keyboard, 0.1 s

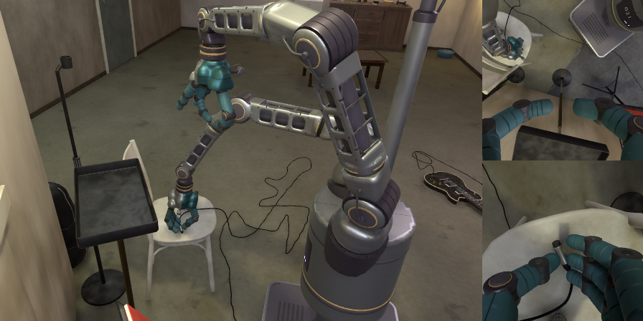R -265 1298 1495, -11 99 1, -99 -11 4, 9, tips 0 -19 230, 37 19 234, 0 19 234, -37 19 234. L -77 559 1174, 0 100 1, 61 1 -79, 31, tips 0 32 208, 37 -165 206, 0 -28 210, -37 -165 206. Camera 1794, 2 51 86, 100 -4 0

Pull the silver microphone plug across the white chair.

R> d13 s2 e1 x1
